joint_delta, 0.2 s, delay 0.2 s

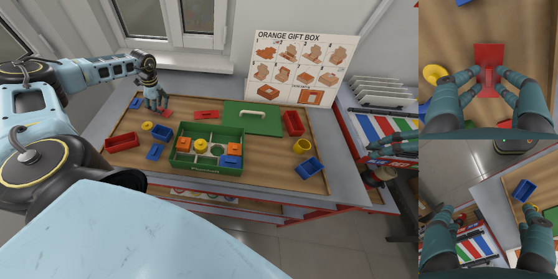R joints 88 52 -74 90 -91 104 128, 515 -276 208, 0 0 -100, 0 100 0, 112, tips 19 -66 131, 19 66 131, -19 66 131, -19 -66 131. L joints 86 80 -102 82 -88 74 7, 437 521 34, 0 0 -100, 100 10 0, 24, tips 18 20 131, 19 -20 131, -19 -19 131, -19 20 131. Torso joints 685. Base. Head 33 56. Camera 114 39 553, 47 30 -83, 54 -84 0

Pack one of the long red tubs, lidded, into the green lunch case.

L497499499499500495500492t500496500i500505500m500504500r500496500 B500500500 E499500
